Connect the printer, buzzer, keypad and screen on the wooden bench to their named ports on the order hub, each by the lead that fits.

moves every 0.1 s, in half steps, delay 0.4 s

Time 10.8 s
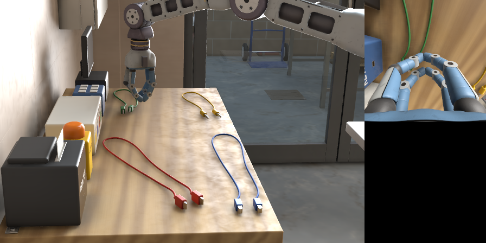C519 R469620667500600501593500536000t518492646i518501645m482504647r482495647e548537618

Rt500500496i500498494m500495492r500506492
Rt500484501i500521502m500518500r500483500
Rt500480502i500527504m500523502r500476502
Rt500484503i500523504r500479503
Rt500494501i500511501m500511501r500489501
Rt500500501i500503500m500503500r500497500
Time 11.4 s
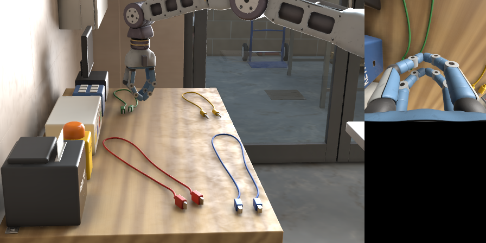C519 R469619667500600501593500536000t519491644i518502643m482505645r482495645e548537618

Ri500499500r500501500
Rt500502500m500499500
Rm500498500
Ri500499500r500501500
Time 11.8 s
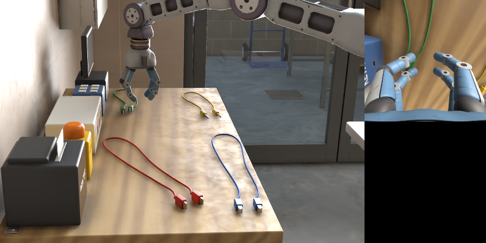C519 R469619667500600501593500536038t519473646i518526647m482526646r482473647e548537618

Rt500501500r500501500
hold
Rr500501500
R500498500502500499500t500501500i500499500m500499500r500501500
R499494498504500500500
R499490498505500502500
R502492499505500502500
R502498499505500502500
R500498500
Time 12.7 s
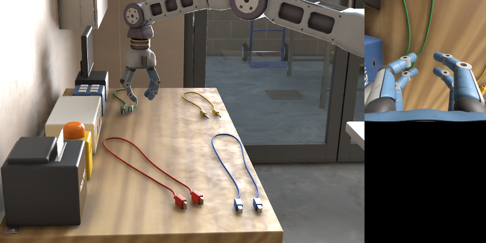C519 R469619667500600501593500536034t519475646i518525647m482525646r482475646e548537618

hold
hold
hold
hold
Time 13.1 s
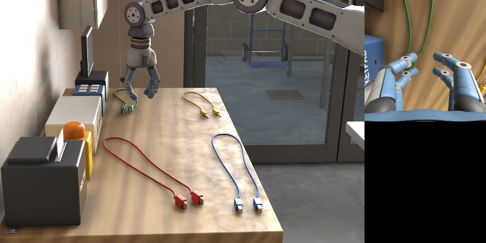C519 R469618667498600505593500536032t519476646i518524647m482524646r482476646e549532616

R502500499 B501500500
R506500500 B503500500
R508500499 B504500500
R511500500 B505500499
R511500500 B506500499
R515500500 B507500500
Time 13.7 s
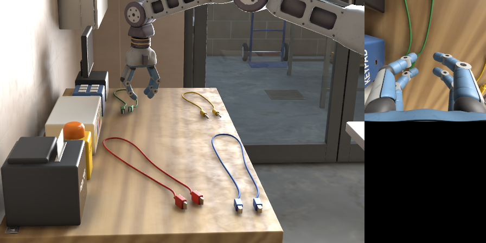C519 R469618667498600505593500536032t519476646i518524647m482524646r482476646e549532616

R516500498 B509500500
R519498499 B510501499
R519502499 B511501499
R521500498 B511500499
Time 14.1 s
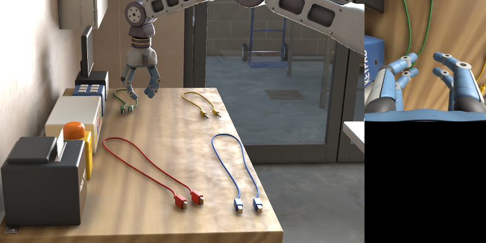C519 R469618667498600505593500536032t519476646i518524647m482524646r482476646e548528616

R523500499 B512500499
R525500498 B513500499
R527500498 B514500499
R528500500 B514501499
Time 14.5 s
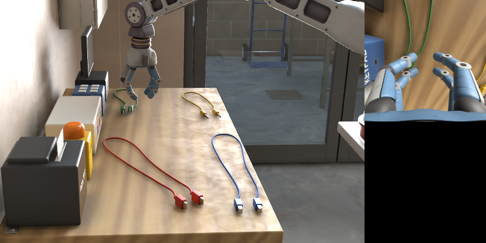C519 R469618667498600505593500536032t519476646i518524647m482524646r482476646e546523616

R528498500 B515501499
R530500499 B516500499
R532500500500498500500 B517500499
R532500500 B517501499
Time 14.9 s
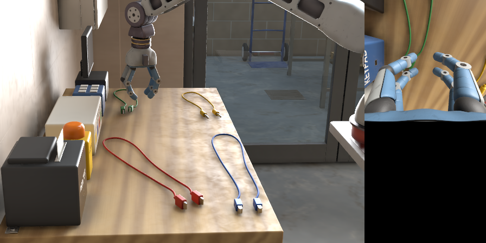C519 R469618667498600505593500536032t519476646i518524647m482524646r482476646e543518616

R532500498 B517501499
R533500497499500498500 B517500499
R534500499 B517500499
R532500500 B517501499
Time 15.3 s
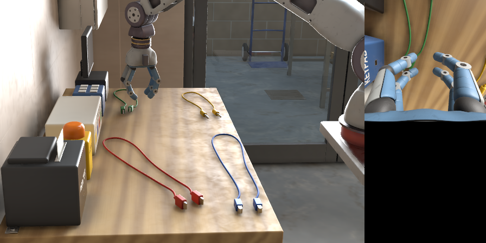C519 R469618667498600505593500536032t519476646i518524647m482524646r482476646e540512616

R532500500 B517501499
R532500500 B517501498
R532500498500498500500 B517501498
R532500498 B517500499
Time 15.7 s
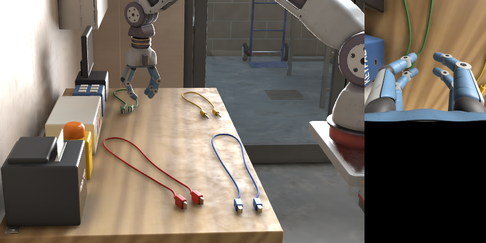C519 R469618667499600505593499536032t519476646i518524647m482524646r482476646e537507616

R532500500 B516500499
R530500500 B516501499
R528498499 B515501499
R528502499 B515500499
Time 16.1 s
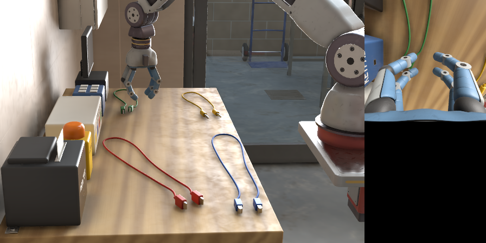C519 R469618667498600505593500536032t519476646i518524647m482524646r482476646e533502616

R528500499 B514500499
R523500499 B513501499
R522500500 B512501499
R522500500 B511500499
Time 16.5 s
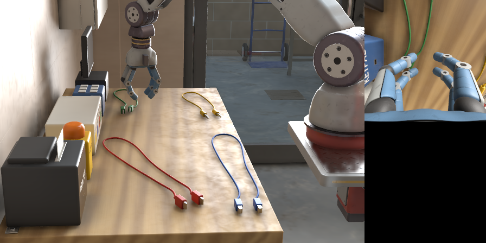C519 R469618667498600505593500536032t519476646i518524647m482524646r482476646e530499615

R522500500 B510500499
R517498499 B509501500
R515500500500498500500 B508501500
R513500499 B507500500
